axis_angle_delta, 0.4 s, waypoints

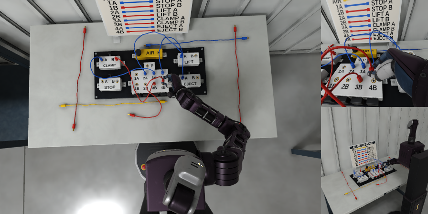R 453 8 963, 17 68 -72, 96 -26 -1, 3, tips 15 28 104, 13 49 105, 6 38 52, -8 36 47, -18 35 43. Base. Camera 194 29 2113, 11 0 -99, -4 -100 -1

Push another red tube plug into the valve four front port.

position: 0.0 0.0 -2.3; rotation: 0.91 -0.29 0.29 0.1; gripper: 0.0; thumb: -0.1 1.1 -0.4; index: 0.2 -1.1 -0.4; middle: 0.0 0.0 0.0; ring: 0.0 0.0 0.0; little: 0.0 0.0 0.0
base: 0.0 0.0 0.0
